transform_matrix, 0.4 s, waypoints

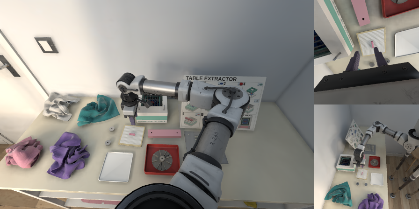R 687 135 122, 0 0 -100, -100 5 0, 42. Base. Head 2 46. Camera 250 3 678, 70 3 -72, 4 -100 0
matrix: -0.046 -0.999 0.003 0.687 -0.999 0.046 -0.004 0.135 0.004 -0.004 -1.000 0.122; gripper: 0.042
base: 0.000 0.000 0.000
head: 0.037 0.798

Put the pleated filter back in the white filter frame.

matrix: -0.072 -0.997 0.003 0.664 -0.997 0.072 0.004 0.155 -0.004 -0.003 -1.000 0.042; gripper: 0.025
head: 0.036 0.797
